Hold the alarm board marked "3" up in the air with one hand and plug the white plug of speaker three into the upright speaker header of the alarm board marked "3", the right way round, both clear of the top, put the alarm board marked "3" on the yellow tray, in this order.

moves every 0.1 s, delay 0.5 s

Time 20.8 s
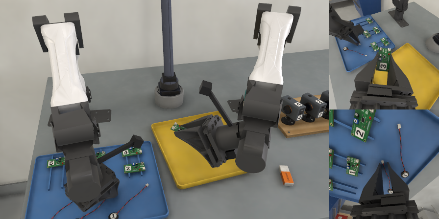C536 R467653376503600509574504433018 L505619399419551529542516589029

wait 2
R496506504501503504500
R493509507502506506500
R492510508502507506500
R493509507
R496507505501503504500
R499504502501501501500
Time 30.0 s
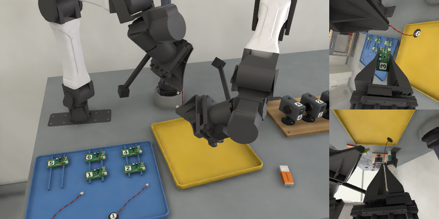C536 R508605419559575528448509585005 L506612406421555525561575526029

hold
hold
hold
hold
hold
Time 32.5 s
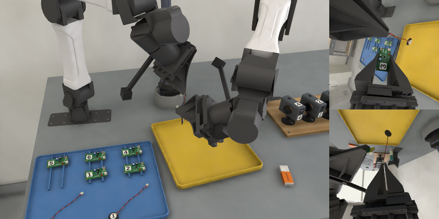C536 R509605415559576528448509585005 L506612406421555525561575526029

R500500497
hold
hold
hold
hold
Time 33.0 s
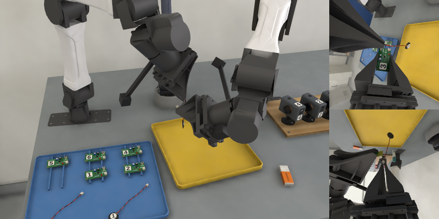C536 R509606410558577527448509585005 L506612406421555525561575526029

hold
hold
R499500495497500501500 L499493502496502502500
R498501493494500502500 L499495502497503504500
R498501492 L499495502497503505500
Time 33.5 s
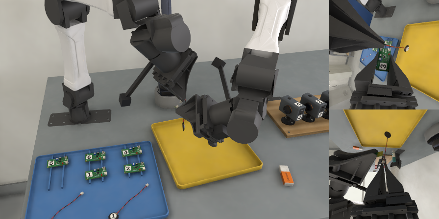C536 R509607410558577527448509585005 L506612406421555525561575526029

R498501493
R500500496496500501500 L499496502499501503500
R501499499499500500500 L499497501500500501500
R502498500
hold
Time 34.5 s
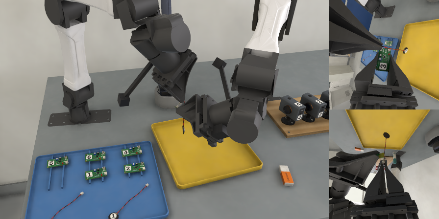C536 R508607409556579525448510585005 L506612406420555525560576524029

L498496500504497499500
hold
hold
L499497500501499500500
L500497500500500501500
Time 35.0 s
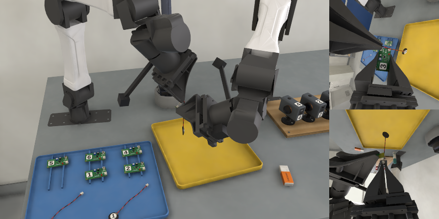C536 R509607410556579525448510585005 L506612406420555525560576524029

L500498500499500501500
hold
hold
R502498500499499499500 L500498501498501501500
R503498500498498499500 L500499501497502501500
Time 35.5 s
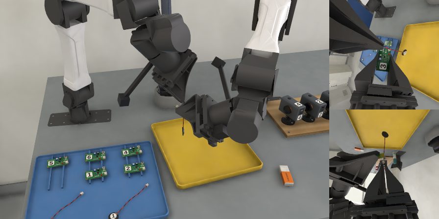C536 R509607410556579525448510585005 L506611406421555525561575527029

hold
hold
R502499501499499499500 L500498500498501501500
L499498500499500501500
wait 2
R497503498499501502500 L499494503501500502500
R492507495498502505500 L500490506503500502500
R487511493498503508500 L500486509505500503500
R482514491497504511500 L501481511506500504500
R477518490497505514500 L501476514508501506500
R471523488496506517500 L500471518510501507500
R464526485496507521500 L501466521512501508500
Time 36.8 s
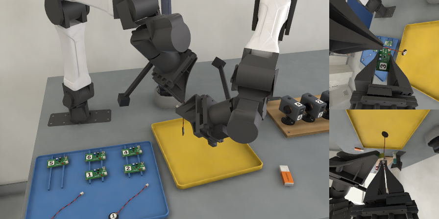C536 R509607409556579525448510585005 L506612406420555525560575526029

R457530482495508524500 L501460524514501509500
R450534480494509528500 L501455528517501511500
R443537478494510531500 L502450530519501512500
R442538477494510532500 L501449531
R442538476493510533500 L501449532519501512500
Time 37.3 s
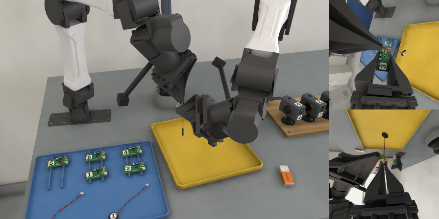C536 R508608408555580523449510585005 L506611406420555526560575527029

L501449531
R443537476493510532500
L501449530
hold
hold
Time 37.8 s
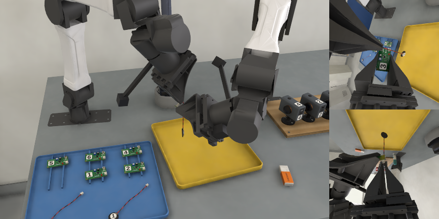C536 R507608408554581523449510586005 L507611407420554526560575528029

hold
R435539474492511536500 L502445532520501513500
R428542473492512539500 L502442534522500513500
R424543472492512541500 L503439535523500513500
R422544471491512542500 L503438536523500514500
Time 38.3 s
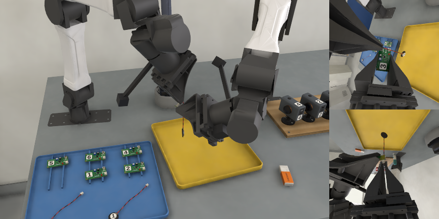C536 R507608408554581523449510586005 L506610407420554527560575528029

R422544471491512543500
L502438536523500514500
hold
hold
R438536477493510534500 L502450530519500511500
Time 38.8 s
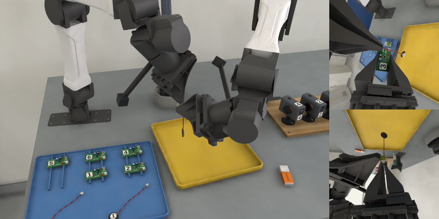C536 R506609408553582522449510586005 L507610407420554527560575528029

R454529482494509526500 L501461524514500509500
R468520488496506518500 L500472517510500507500
R481512493497504511500 L499482511506500504500
R493504499498502505500 L499491505502500502500
R502497504500500499500 L498499499499500501500
R508492507500498495500 L499504494497499499500
R513487510501497492500 L499508490495499499500
R513487509501497492500 L499508490495499498500
R511488507500498493500 L499507491
R504494503499500497500 L499501496498499500500
R497500499499501501500 L499495500500500501500
R495501498498502502500 L499493501501500501500
hold
hold
R496501499499502502510
R496501499499501502506
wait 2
R496500500
R496497500
R496494500
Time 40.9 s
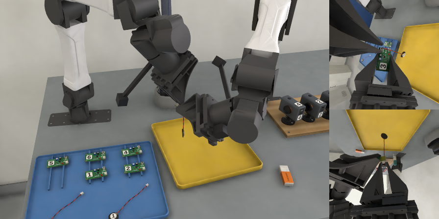C536 R507608409555580523449510585015 L507611407421555527561575528029

R495486500499501501500
R493477500 L499494500501499501500
R492465498498503500500 L499495503503498498500
R489459497498506500500 L499497508507495494500
R481463491499513502500 L499501518514490487500
R470473482501522505500 L501506528520485479500
R457487470503533508500 L503511537525481471500
R446498461504542509500 L504514540526477466500
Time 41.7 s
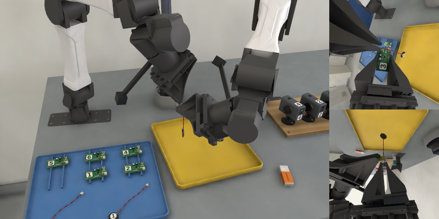C536 R507606409554581523449510585011 L507611407421555527561574528029

R440504458504548509500 L507517538526473463500
R437507460504550508500 L511523536525469461500
R438509463504550506500 L513530530522470463500
R442509465503548505500 L513536522517472466500
R452507470502541503500 L511544512512478474500
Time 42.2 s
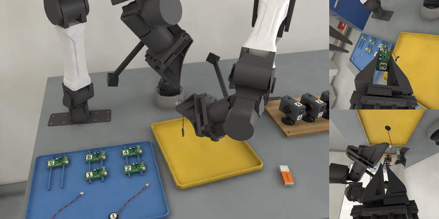C536 R503595404558580515460512591011 L506613413426560529566561544029

R463504477500532502500 L509550503506483482500
R477500486499522501500 L510550495502489489500
R487498492 L513547489
L520539481
L529534475
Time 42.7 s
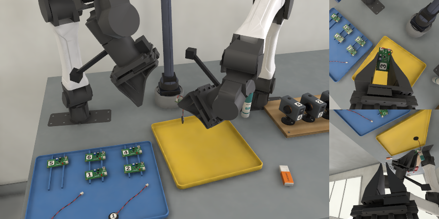C536 R482598391551586491512503599011 L509619427444576532566518573029

L537530472
L539525474
L535521480
L527516486
L517510491
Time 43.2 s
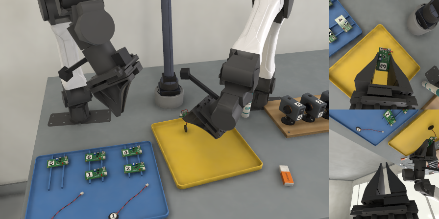C536 R474600385545587481537502593011 L513634428452582531557502582029

hold
hold
L503501497
hold
hold
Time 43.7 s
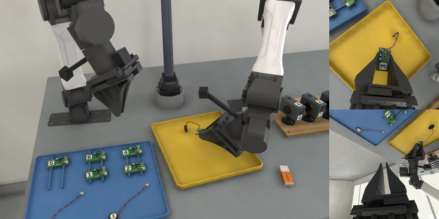C536 R474600385544587480538502593011 L525642419451582529553502585029

hold
hold
hold
hold
L504510498501499497500
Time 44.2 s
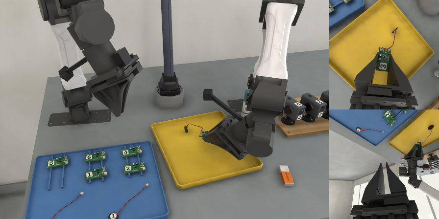C536 R474600385544587480538502593011 L526643419451582529555504583029

L505518499502498496500
L506524498
L507528498501497495500
L507528498
L507526497501497495500
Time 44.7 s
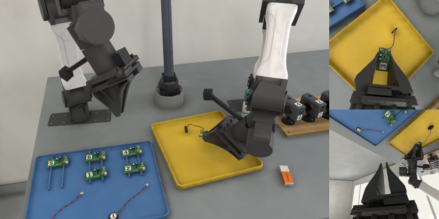C536 R474600385544587480538502593011 L526643419451582529556504583029

L506522496
L505519496
hold
L505512499
hold
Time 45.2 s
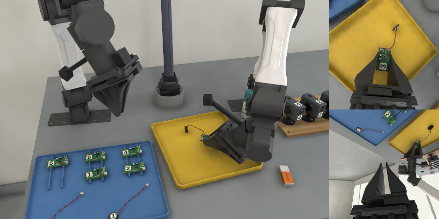C536 R474600385544587480538502593011 L527647419452583529555502583029

hold
hold
hold
hold
hold
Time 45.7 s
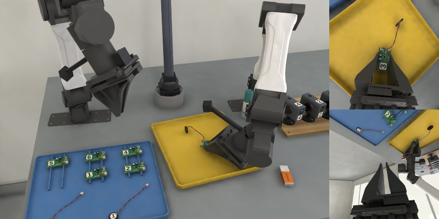C536 R474600385544587480538502593011 L528651418453584528554502584029

hold
hold
L502502500500499499515
L500497499500500500500
L499496499
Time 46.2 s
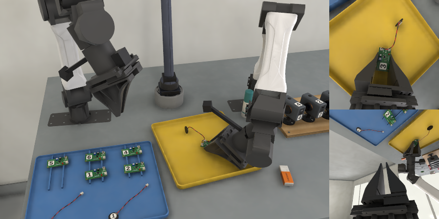C536 R474600385544587480538502593011 L528651417453584528554502584029

L499496499
hold
hold
L500493498
L500488498
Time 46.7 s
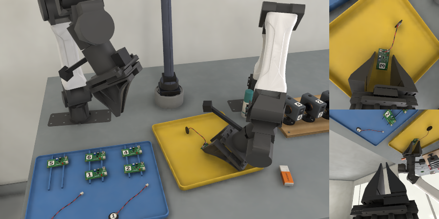C536 R474600385544587480538502593011 L528651418453584528554502584044

L501479498
L502469496
L503458494498500501500
L504449493
L508440493497499501500
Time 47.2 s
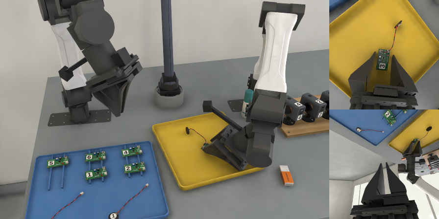C536 R474600385544587480538502593011 L528651418453584529555502584044

L511434495
L514431497
L514433500500500500500
L513442503
L511455506
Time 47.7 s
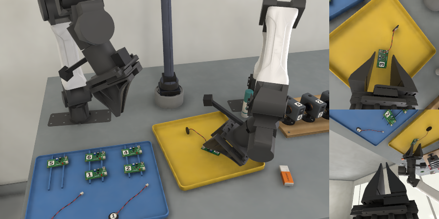C536 R473600385544587480538502593011 L528645417453583529554501584044

L509469508
hold
L505487506500501500500
hold
hold
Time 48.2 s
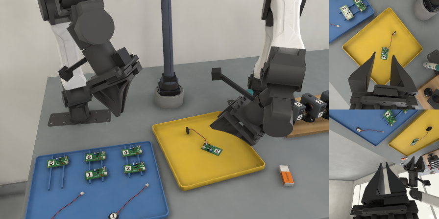C536 R473600385544587480538502593011 L530625412452584525553506585044

hold
hold
hold
hold
hold
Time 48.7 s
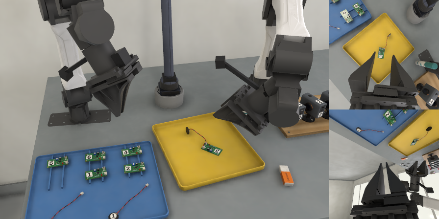C536 R473600385544587480538502593011 L532617414452583528553502585044

hold
hold
hold
hold
hold
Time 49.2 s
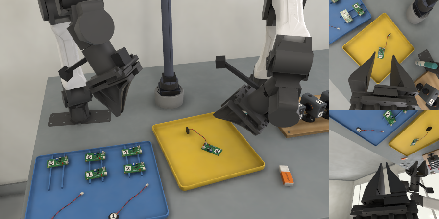C536 R473600385544587480538502593011 L532617414452583528553502585044

hold
hold
hold
hold
hold
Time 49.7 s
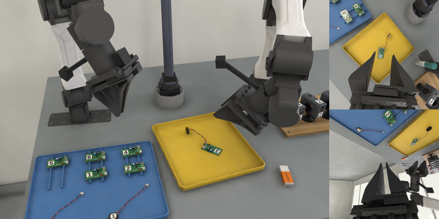C536 R473600385544587480538502593011 L532617414452583528553502585044

done
